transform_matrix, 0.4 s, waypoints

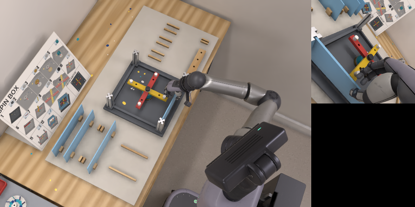R 379 -359 138, -15 0 -99, 99 2 -15, 18, tips 14 25 105, 20 56 104, 4 55 105, -9 34 56. Base. Camera 229 346 1608, 13 -40 -91, -90 -43 6
matrix: -0.016 0.988 -0.152 0.379 1.000 0.016 -0.003 -0.359 -0.001 -0.152 -0.988 0.138; gripper: 0.018; thumb: 0.014 0.025 0.105; index: 0.020 0.056 0.104; middle: 0.004 0.055 0.105; ring: -0.009 0.034 0.056
base: 0.000 0.000 0.000

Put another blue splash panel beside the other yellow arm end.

matrix: -0.006 0.997 -0.083 0.461 1.000 0.006 -0.003 -0.218 -0.003 -0.083 -0.997 0.163; gripper: 0.026; thumb: 0.013 0.019 0.104; index: 0.020 0.058 0.106; middle: 0.005 0.059 0.105
